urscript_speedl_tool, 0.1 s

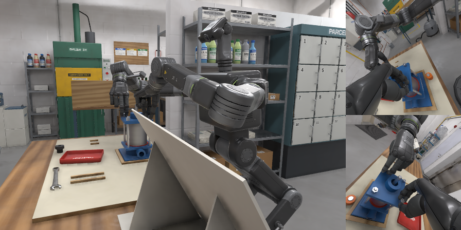R -203 159 1010, 2 100 -9, 19 -9 -98, 5, tips 14 37 123, 24 56 125, 6 57 124, -10 40 61, -21 40 55. L -91 157 955, -5 100 8, 60 9 -80, 4, tips 15 -37 125, 25 -57 126, 7 -56 125, -10 -40 62, -20 -39 56. Base. Camera 343, 0 16 99, 100 -1 0

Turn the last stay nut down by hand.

speedl(in_tool([0.004, -0.006, -0.001, 0.01, -0.18, 1.65]), a=5) # right
rq_move(255) # right
set_thumb([0.000, 0.000, 0.000]) # right
set_index([0.000, 0.000, 0.000]) # right
set_middle([0.000, 0.000, 0.000]) # right
set_ring([0.000, 0.000, 0.000]) # right
set_little([0.000, 0.000, 0.000]) # right
speedl(in_tool([0.002, -0.006, -0.009, 0.00, 0.18, 1.63]), a=5) # left
rq_move(255) # left
set_thumb([0.000, 0.000, 0.000]) # left
set_index([0.000, 0.000, 0.000]) # left
set_middle([0.000, 0.000, 0.000]) # left
set_ring([0.000, 0.000, -0.017]) # left
set_little([0.000, 0.000, 0.000]) # left
set_base([0.000, 0.000, 0.00])
